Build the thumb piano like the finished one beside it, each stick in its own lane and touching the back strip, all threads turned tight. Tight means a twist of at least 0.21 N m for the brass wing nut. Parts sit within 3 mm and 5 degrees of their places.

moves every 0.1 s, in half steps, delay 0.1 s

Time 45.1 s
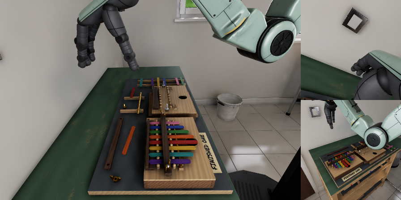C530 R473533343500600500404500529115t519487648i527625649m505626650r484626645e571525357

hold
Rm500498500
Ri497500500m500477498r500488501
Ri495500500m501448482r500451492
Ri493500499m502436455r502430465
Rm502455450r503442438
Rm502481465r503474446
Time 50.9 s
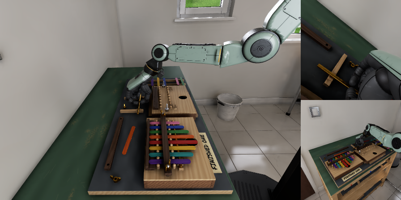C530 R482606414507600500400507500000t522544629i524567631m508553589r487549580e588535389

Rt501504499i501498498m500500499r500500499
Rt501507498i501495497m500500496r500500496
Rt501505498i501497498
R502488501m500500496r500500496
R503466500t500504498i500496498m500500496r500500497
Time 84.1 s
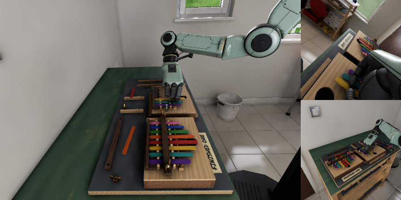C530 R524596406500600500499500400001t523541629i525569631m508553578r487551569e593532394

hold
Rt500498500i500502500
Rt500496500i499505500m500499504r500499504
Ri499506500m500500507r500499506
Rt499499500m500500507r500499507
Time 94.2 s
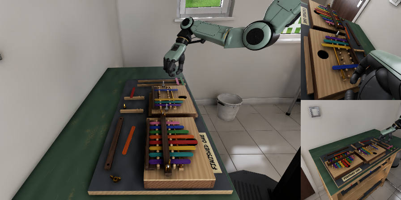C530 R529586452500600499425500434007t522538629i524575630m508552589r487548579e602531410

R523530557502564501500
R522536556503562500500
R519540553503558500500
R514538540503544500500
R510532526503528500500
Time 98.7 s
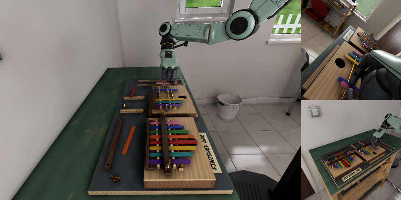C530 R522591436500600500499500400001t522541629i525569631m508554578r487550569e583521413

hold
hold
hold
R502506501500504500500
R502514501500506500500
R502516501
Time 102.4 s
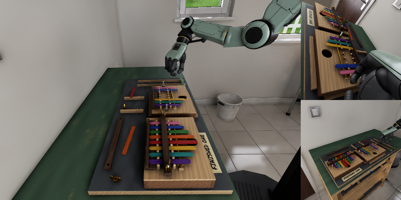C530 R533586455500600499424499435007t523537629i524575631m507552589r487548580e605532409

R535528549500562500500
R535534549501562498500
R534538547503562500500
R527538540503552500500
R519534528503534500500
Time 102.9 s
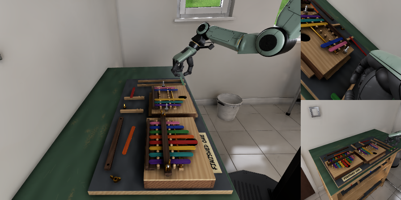C530 R542595468500600499401500488007t523537629i524575631m507552589r487548580e615536402

R509526515503518500500
R503512505503508500500
R502504501
hold
hold
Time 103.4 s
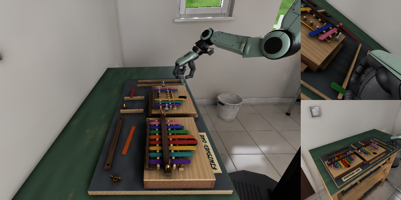C530 R544599471500600500400500501007t523537629i524575631m507552589r487548580e616537401

R498516496
R497532495500498500500
R497536498
R499528502
R500516500
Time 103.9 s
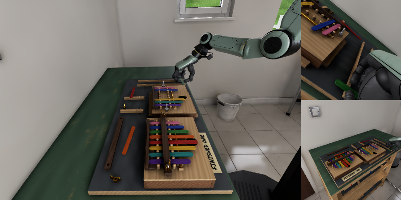C530 R544606471500600500400500500007t523537629i524575631m507552589r487548580e615537401

hold
hold
Rt500503500i500497500
Rt499504500i500495500
hold
Rt500503500i501496501
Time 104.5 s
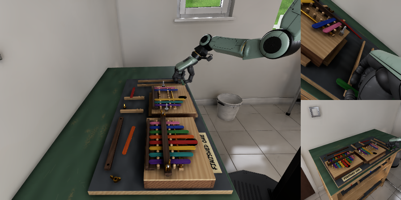C530 R543606471500600500400500500002t522540629i524572630m507552589r487548580e615537401

Ri500496501
Rt500503500i500496501
Rt500500499i500499499
Rt501502498i501497498m500500497r500500497
R501492498m501500496r500500496
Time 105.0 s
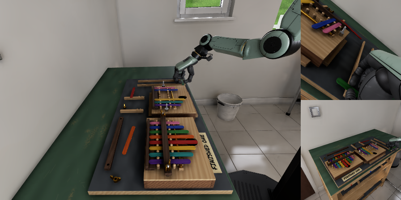C530 R543606471500600500400500500000t522541629i524569631m507552589r487548580e615537401

R501470496498498499500t501504498
R494444488500488500500i500497499m500500496r500500496
R490426474500474500500m500500496
R484428459500460500500m500500496r500500497
R478442447498448499500m500500496r500501497
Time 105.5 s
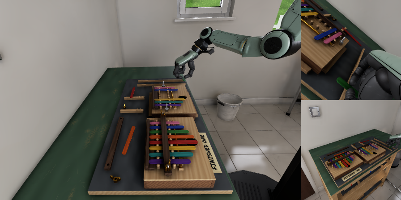C530 R542593467500600501401500486001t522541629i524569631m508552582r487548573e614537401

R475458442498442499500
R473472440498442499500m500501498r500501498
R475484439497440500500
R478490438497440500500m500501499r500501498
R476496437498440499500
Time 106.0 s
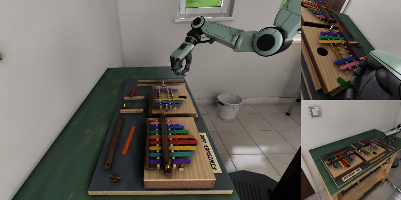C530 R536585450500600501422500437001t522541629i524569631m508553579r487550570e607534405

R475502439498440499500
R475508439497442500500
R475510439497442500500
R476514440498442499500
R477520443500444500500
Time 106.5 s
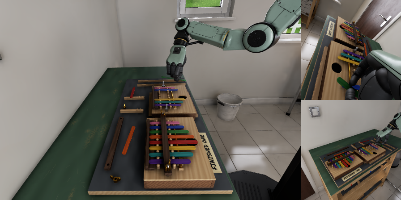C530 R530586435500600500463500407001t522541629i524569631m508553578r487550569e598531405

R482524452500454500500
R488524467498468499500
R494518482500484500500
R498508493499494502500
hold
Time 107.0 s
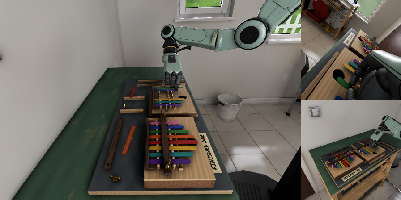C530 R525592424500600500499500400001t522541629i524569631m508553578r487550569e589528404

hold
hold
R499506502501498498500
R499514502501494498500
R499516502
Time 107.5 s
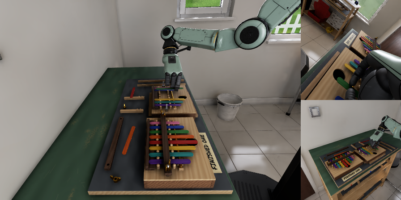C530 R525593424500600500502500400001t522541629i524569631m508553578r487550569e588527404

R497514500
R497510500
R494506501
R493502499
R493500499
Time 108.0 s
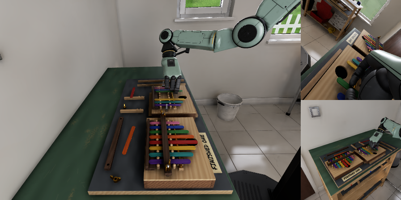C530 R525596424501600500503500400001t522541629i524569631m508553578r487550569e587526405

R493500499
R493500499
Rt500504499i501496498
hold
hold
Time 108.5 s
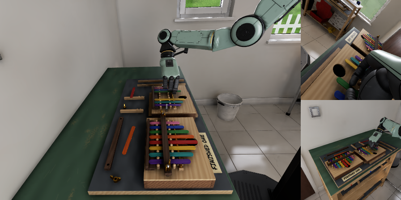C530 R523596424500600500503500400001t523541629i525569631m508553578r487550569e586526405

Rt499502499i500498499
Rt500500499i499500500
Ri500501500
Rt500499500i500502500
Rt500498500
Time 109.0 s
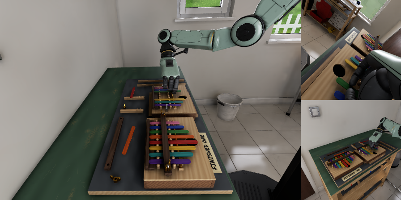C530 R523596424500600500503500400001t523541628i524569631m508553578r487550569e586526405

Rt500496500i499505500m500499504r500499504
Rm500500507r500499506
Rt500499500m500500507r500498507
Rm500500506r500499506
Rm500499504r500499505
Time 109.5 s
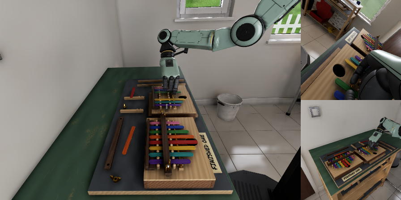C530 R523596424500600500503500400007t523537628i524575631m508553585r487548576e586526405

R498488499m500500502r500500503
R497464495500504500500m500500502
R489444476500516500500
R479434450497534498500
R467442430497548495500
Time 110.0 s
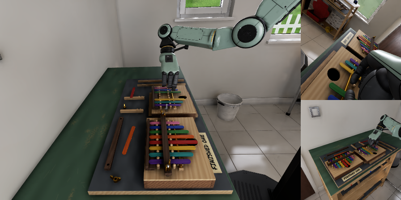C530 R522589422500600500497500400007t523538629i524575631m508552589r487548579e587527403

R461462418498556493500
R458480412497560495500
R457490409498564496500
R457498409499564494500
R457504409499562494500
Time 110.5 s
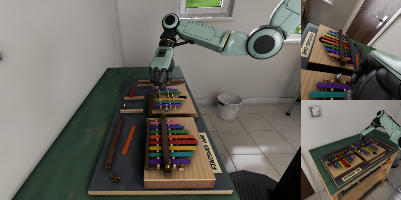C530 R510579397506600498442501418007t523538629i524575631m508552589r487548580e597535388

R458508412499562494500
R459512416499560494500
R461516420501556496500
R463518422501554496500
R463518424501552496500
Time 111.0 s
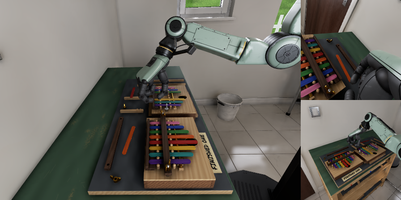C530 R500582376511599494410507457007t523538629i524575631m508552589r487548580e602538379

R465520426504550495500
R466520427504550495500
R465522428502550494500
R465524428503550493500
R463526427506550492500
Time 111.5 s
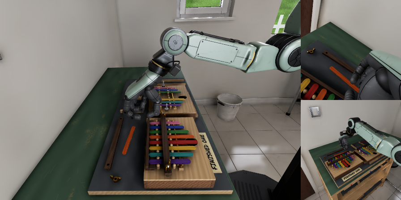C530 R491587356514599491401514504007t523538629i524575631m508552589r487548580e599537371

R465528428505548494500
R468528431505546494500
R470528438505542494500
R476526453504532495500
R487524469502522497500
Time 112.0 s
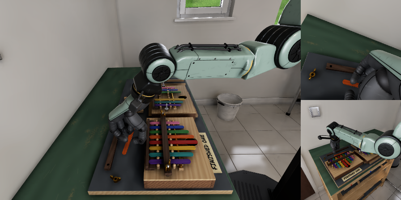C530 R481596336517598489416520550007t523538629i524575631m508552589r487548580e580527356

R494514485501512498500
hold
hold
hold
R500520500
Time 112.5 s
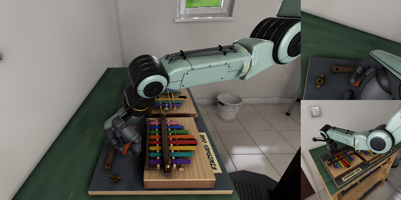C530 R480598333517598488420521556007t523538629i524575631m508552589r487548580e578525354

R498540499
R497544500
R494534501
R487518500
R479504501
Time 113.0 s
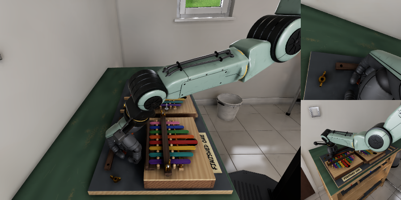C530 R479607333517598489420521556007t523538629i524575631m508552589r487548580e575523353

R476500501
R477496500
R490482500
R501470506499496502500
R508474525501478508500
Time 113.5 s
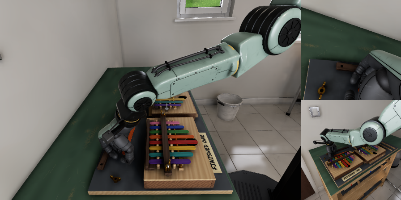C530 R474606333517598488420521556007t523538629i524575631m508552589r487548580e570519352

R511484544505462517500
R511494557508456519500
R508498557509454520500
R505500548506460518500
R504502537506472512500
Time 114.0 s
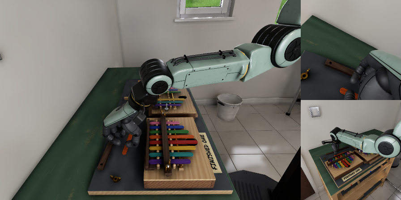C530 R476602346504600498403505523007t523538629i524575631m508552589r487548580e588532364

R502500520502484507500
hold
R499500502
hold
hold
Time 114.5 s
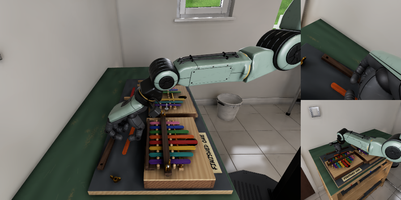C530 R476602349500600500401500513007t523538629i524575631m508552589r487548580e590533366

hold
R500518500
R500534500502498501500
R500536500
R500528500
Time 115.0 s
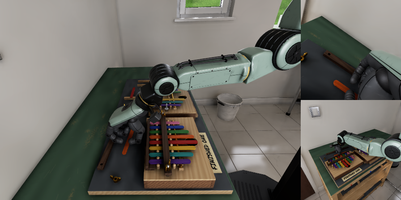C530 R476608349500600500401500512007t523538629i524575631m508552589r487548580e589533365

R500514500
hold
Ri500501501
hold
Rt500501500i500499500
Rt499504500i500496500
hold
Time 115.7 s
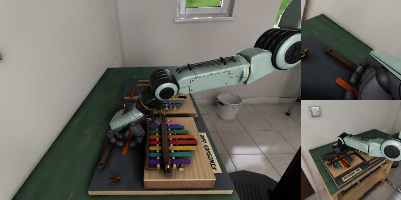C530 R476609349500600500401500513006t523538629i524575630m508552589r487548580e589533365

Rt500504500i501496501
Rt500503500i500496501
Ri500496501
Rt500500499i500499499
R503504500t501502498i501498498m500500497r500500497
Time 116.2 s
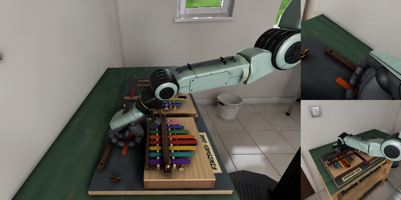C530 R476609349499600500401499513000t522542629i524570631m508552589r487548580e589533365

R503500500m500500496r500500496
R503480502t501504498i501496499
R504456508500496500500i500496499m500500496r500500497
R514434521500486500500m500500496r500500497
R527424534500474500500m500500496r500500497
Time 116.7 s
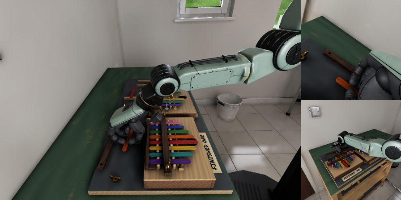C530 R476604350500600500401500511000t522541629i525569631m508552585r487548575e591534366

R537432547500466500500m500500496r500501497
R542446557500460497500
R545458562500456497500m500501497r500501498
R548470564500454500500
R550478566500454500500r500501498
